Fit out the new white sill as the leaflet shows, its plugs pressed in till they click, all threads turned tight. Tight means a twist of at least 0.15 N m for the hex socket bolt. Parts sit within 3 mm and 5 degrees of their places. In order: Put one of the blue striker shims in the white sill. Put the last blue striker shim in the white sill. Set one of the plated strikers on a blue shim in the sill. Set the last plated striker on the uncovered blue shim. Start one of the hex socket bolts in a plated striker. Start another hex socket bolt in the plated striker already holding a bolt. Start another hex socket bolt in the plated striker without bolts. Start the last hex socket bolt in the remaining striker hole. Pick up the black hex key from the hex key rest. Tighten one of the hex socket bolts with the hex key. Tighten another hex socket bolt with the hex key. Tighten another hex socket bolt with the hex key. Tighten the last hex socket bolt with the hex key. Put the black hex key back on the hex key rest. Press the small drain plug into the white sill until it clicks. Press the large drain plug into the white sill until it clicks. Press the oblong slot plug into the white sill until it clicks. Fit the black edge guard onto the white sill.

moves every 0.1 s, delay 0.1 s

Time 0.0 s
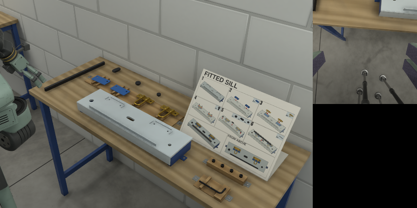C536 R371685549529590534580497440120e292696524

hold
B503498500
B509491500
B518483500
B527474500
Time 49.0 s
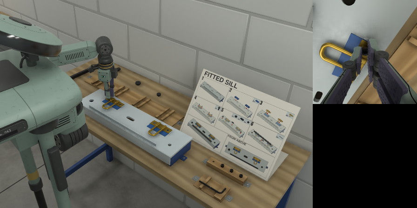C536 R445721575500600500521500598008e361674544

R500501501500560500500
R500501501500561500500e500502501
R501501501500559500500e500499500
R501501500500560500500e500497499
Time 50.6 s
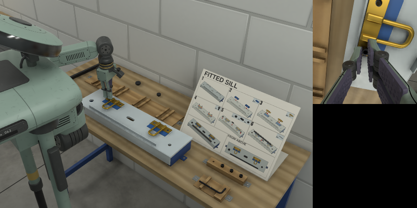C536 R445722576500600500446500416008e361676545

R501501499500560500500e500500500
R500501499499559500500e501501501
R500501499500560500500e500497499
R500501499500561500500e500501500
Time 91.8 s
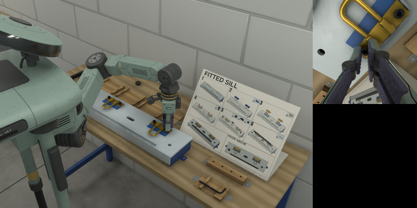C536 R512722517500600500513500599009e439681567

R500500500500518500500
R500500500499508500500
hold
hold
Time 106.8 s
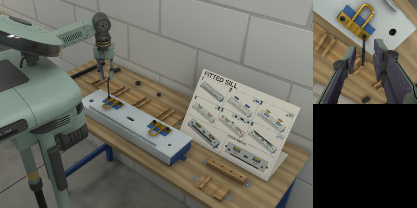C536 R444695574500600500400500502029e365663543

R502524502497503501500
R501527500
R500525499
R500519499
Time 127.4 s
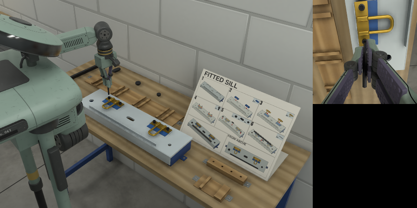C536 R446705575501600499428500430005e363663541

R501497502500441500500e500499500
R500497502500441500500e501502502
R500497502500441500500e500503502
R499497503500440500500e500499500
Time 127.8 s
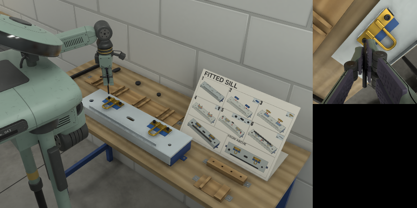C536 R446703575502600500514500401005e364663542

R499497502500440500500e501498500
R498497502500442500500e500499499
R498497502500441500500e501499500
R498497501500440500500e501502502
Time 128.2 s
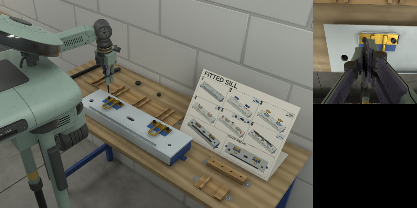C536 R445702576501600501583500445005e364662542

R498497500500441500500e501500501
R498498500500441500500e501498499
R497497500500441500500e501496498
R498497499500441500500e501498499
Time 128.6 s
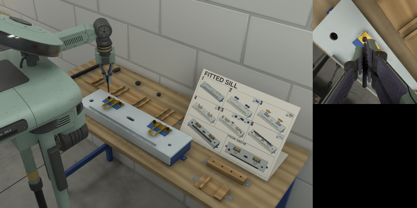C536 R445701577500600502597500525005e364662542

R498497499500447500500e501497499
R499498499499455500500e501499500
R499498499499470500500e500504503
R500499499500482500500
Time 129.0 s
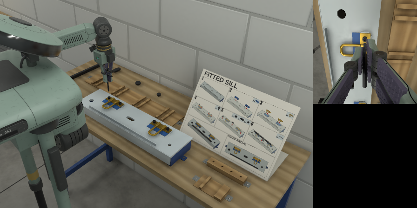C536 R444700576499600501558500582005e364661541

R500500500500492500500
hold
hold
hold
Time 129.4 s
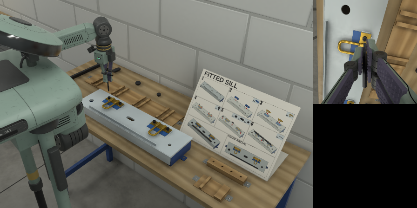C536 R444700576499600500548500587005e364662541

R500507499
R499515499
R499519500
R500518500
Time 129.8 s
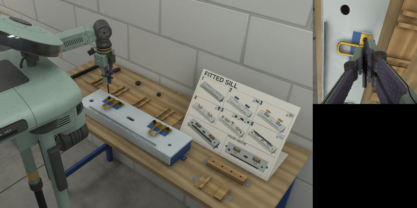C536 R444704576499600501549500587005e363663542

R500515500
R500510500
R500506500
hold
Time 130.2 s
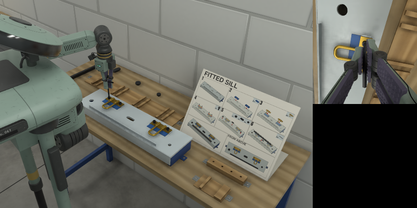C536 R444710576499600501549500587005e362666542

hold
R501500500500516501500e501509506
R501500501500532501500
R502500501500546500500e501509505
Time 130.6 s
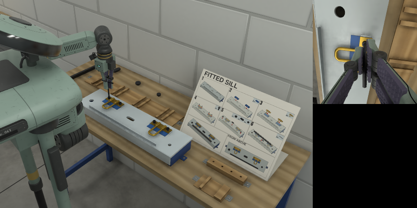C536 R444710576498600501561500579005e362667543

R502500501500554500500e499506502
R502500500500557500500e499499499
R502500500500560500500e499504501
R502500500500558500500e499502500
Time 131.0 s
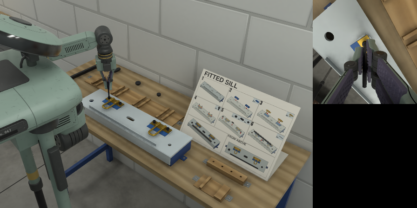C536 R445710577499600502599500515005e363670544

R502500499500559500500e500503501
R502500499499559500500e499499499
R502500498499558500500e500502501
R501500498500559500500e500502501
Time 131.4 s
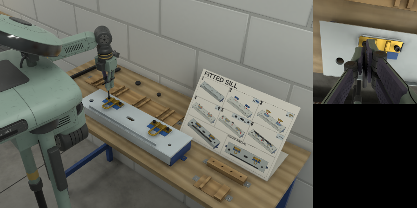C536 R445710576501600502584500445005e362670544

R501500498500559500500e500500500
R501500498500559500500e500502501
R500500498499558500500e500498499
R500500497499558500500e500500500
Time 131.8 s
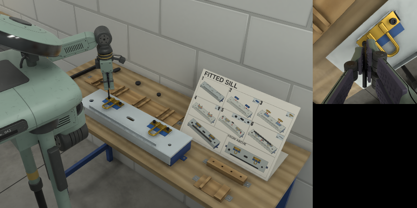C536 R446710575502600500504500400005e362671545

R499500497500559500500e499499499
R499500498500559500500e500499500
R498500498499559500500e501500501
R498500498499560500500e501498500
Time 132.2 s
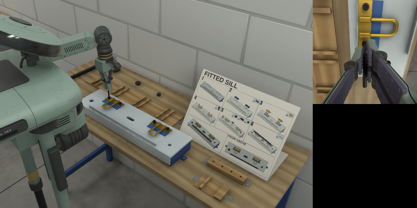C536 R446710575502600498429500430005e362670544

R498500499500560500500e501500501
R498500499500559500500e501497500
R498500500500558500500e502499501
R498500500500559500500e501499500
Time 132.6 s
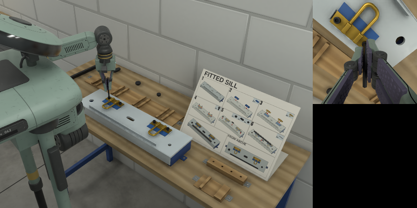C536 R445710574500600498400500496005e363670544

R498500500500557500500e501508504
R498500501500552500500e501507504
R499500501499545500500e501500501
R499500501499530500500
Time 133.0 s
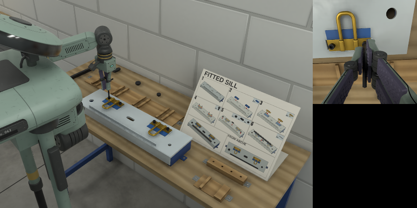C536 R444710575498600499428500570005e363672545

R499500500500518500500
R500496500500508500500
R500492500500500500500
R500492499500485500500
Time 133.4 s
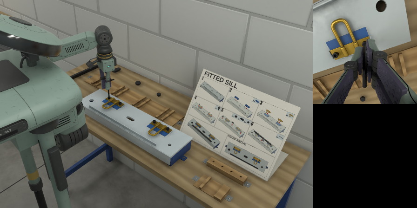C536 R444709575498600499453500588005e363672546

R501496499500470500500e499482491
R501498499500455500500e499479489
R502497499500446500500e500481490
R502497499500442500500e500488493
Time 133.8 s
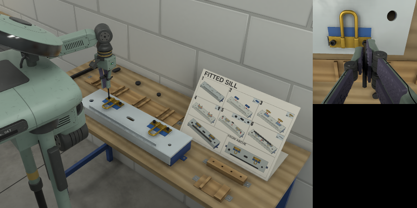C536 R444707574498600498418500557005e363666543

R502497500500440500500e500492495
R502497500500441500500e499499499
R502497500500441500500e500500500
R502497501500442500500e500500500
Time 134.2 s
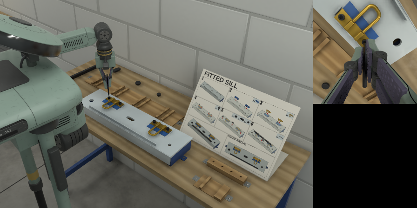C536 R445706574500600498401500486005e363662541

R502497501500442500500e500503502
R502497502500441500500e500498499
R501497502500442500500e500498499
R500497502500441500500e500501500
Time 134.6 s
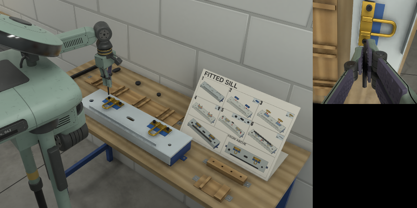C536 R446705575502600499453500412005e363663541

R500497502500441500500e500502501
R500497502500441500500e501499500
R500497502500440500500e501501502
R499497502500441500500e501502502
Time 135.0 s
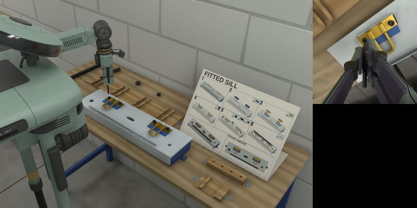C536 R446703576502600501535500406005e363662541

R498497502500441500500e501499500
R498497502500442500500e501500501
R498497501500441500500e501498500
R498498500500441500500e502497500
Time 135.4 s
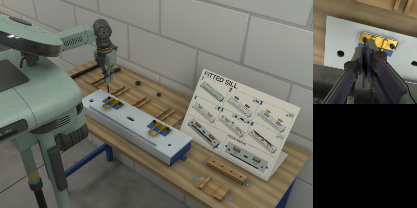C536 R445702576501600502593500464005e363663541

R498497500500441501500e502497500
R498497499500441500500e501499500
R498497499500442500500e501498500
R498497499499449500500e501499500
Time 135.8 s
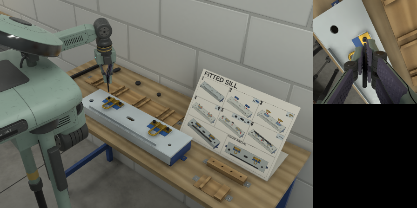C536 R444701576499600503589500545005e364662541

R499498499499455500500e501501502
R499499499500469500500
R499499500500482500500e500498499
R499499500500492500500
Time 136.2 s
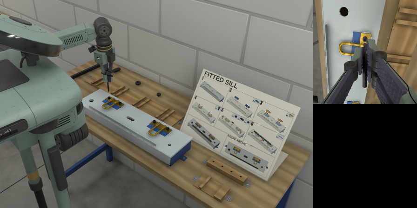C536 R444700576498600501552500585005e364661541

hold
hold
R500508500
R500515500
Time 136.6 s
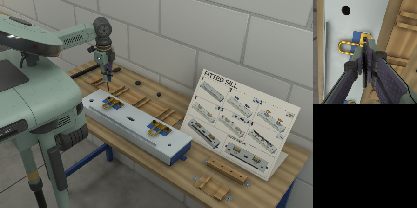C536 R444700576498600501549500587005e364661541

R500520500500501500500
R500518500
R500515500
R500511500
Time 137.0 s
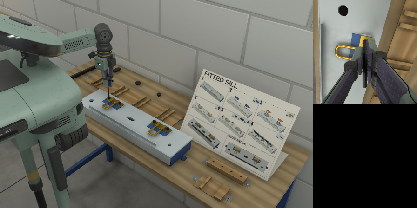C536 R444708576498600501550500587005e363664542

R500506500
R500502500
hold
hold
R501500500500514501500
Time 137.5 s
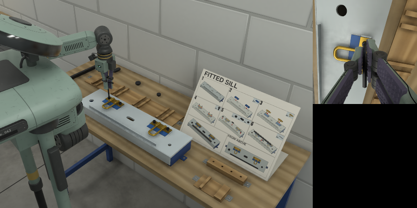C536 R444710576498600501550500587005e362665542

R501500500501528501500
R501500501500541500500
R501500501500548500500e499510504
R502500501500552500500e500507503
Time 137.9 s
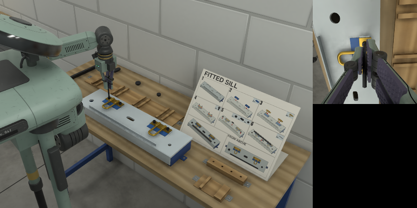C536 R444710576498600503576500565005e363669544

R502500500500553500500e498499498
R502500500500553500500e499503500
R502500499500551500500e499498498
R502500499500548500500e499502500
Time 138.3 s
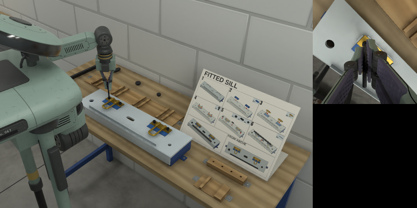C536 R445710577500600504600500495005e362670544

R502500499499545500500
R501500499499538500500e500500500
R501500499499533500500
R500500499500529500500
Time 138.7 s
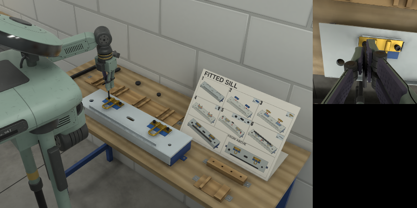C536 R446710576502600502578500437005e362671545

R500500499500526500500e500507503
R500500499500524500500e499495497
R500500499500524500500e499493496
R500500499500524500500
